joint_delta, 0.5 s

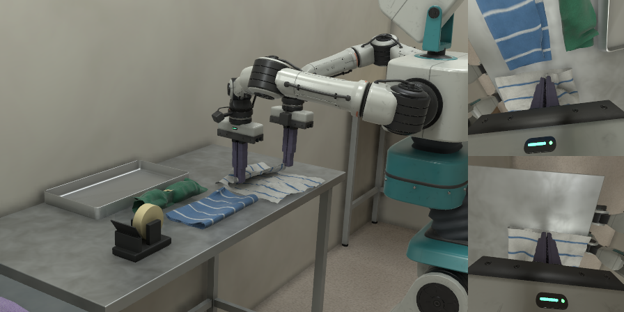R joints 101 24 -114 82 -76 71 147, 525 -124 862, 1 4 -100, -100 7 0, 2. L joints 99 16 -114 68 -72 72 133, 559 94 859, 0 -4 -100, 100 -8 0, 3. Torso joints 335. Base. Camera -417 1601 1446, 53 -80 -28, -83 -56 3

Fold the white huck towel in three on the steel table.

R539494521472508532481501 L530489514471500518486497 B500500500
